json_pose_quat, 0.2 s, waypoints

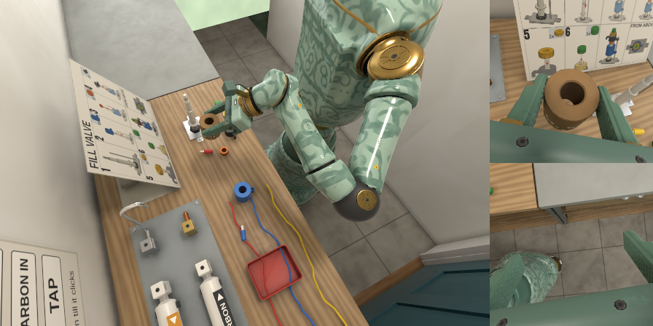R 305 -378 294, 42 10 -90, 30 -95 4, 110. L 504 191 235, 81 -18 -56, -21 -98 0, 53. Base. Camera 497 585 725, -11 -46 -88, -97 22 1
{"right": {"position": [0.305, -0.378, 0.294], "rotation": [0.016, -0.963, -0.151, -0.223], "gripper": 0.110}, "left": {"position": [0.504, 0.191, 0.235], "rotation": [0.051, 0.878, -0.093, 0.466], "gripper": 0.053}, "base": [0.000, 0.000, 0.000]}

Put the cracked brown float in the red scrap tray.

{"left": {"position": [0.491, 0.244, 0.218], "rotation": [0.014, 0.884, -0.029, 0.466], "gripper": 0.043}}
